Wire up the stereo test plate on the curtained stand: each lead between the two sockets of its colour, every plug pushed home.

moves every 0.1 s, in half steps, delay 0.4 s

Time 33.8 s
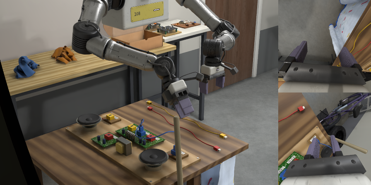C522 R539657598540574445524434429034e447602655 L573672691500600500425500434094e600633768

R534504505478474520500
R534508505478474520500
R532512505478474520500
R530514505478474520500
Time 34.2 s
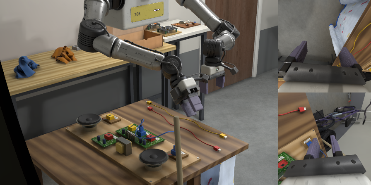C522 R547656599541570442549429449034e455600654 L573672691500600500425500434094e600633768

R528516504478476522500
R528520504478476522500
R526524504478476522500
R522526506480476520500
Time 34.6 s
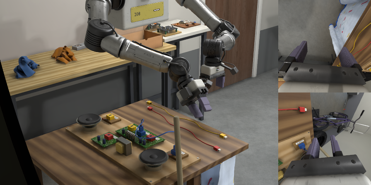C522 R554659600542567439568432472034e461600654 L573672691500600500425500434094e600633768

R522526506478476522500
R520528504478476522500
R518530504478478522500
R514532503478478524500
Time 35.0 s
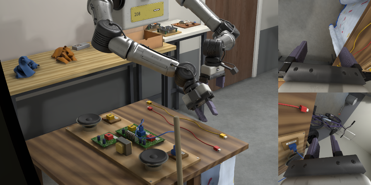C522 R559663601543564436581441496034e468602655 L573672691500600500425500434094e600633768

R514534505478478524500
R512534503478478524500
R510536503478478524500
R508536505478478524500e525512512
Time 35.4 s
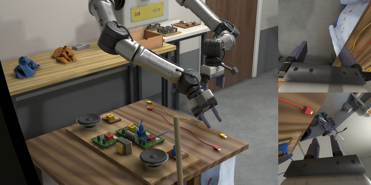C522 R563669602544560433588455517034e473604657 L573672691500600500425500434094e600633768

R506532504478478524500e525510510
R504524502478480522500e521510508
R502518500480484520500
R502510500485488517500
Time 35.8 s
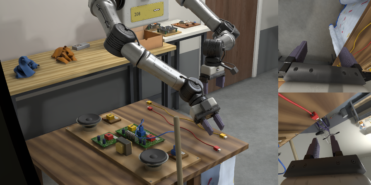C522 R565677603544557431589479540034e480607660 L573672691500600500425500434094e600633768

R502504502
R500500500498498502500
R500500500
hold
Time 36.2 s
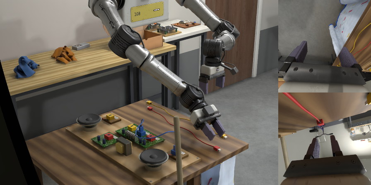C522 R566682603545553428585499552034e484609661 L573672691500600500425500434094e600633768

hold
R500500500
R500504500500500500491
R500508500
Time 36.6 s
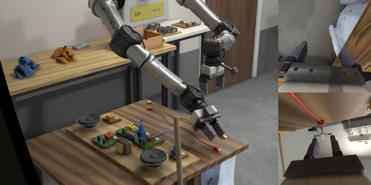C522 R566682603545553428585500553034e484609661 L573672691500600500425500434094e600633768

R500518500500498500500
R500530500
R498536502500498500500
R500534502
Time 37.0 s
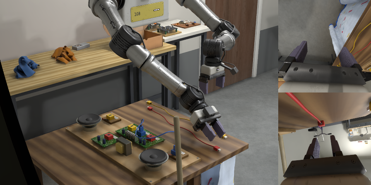C522 R566682603545553428585500553031e484610662 L573672691500600500425500434094e600633768

R500526500
R500518500
hold
R500504500
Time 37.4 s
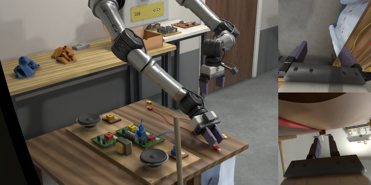C522 R566689603546553429584500554025e486615664 L573672691500600500425500434094e600633768

hold
hold
R500502500500500500475
hold
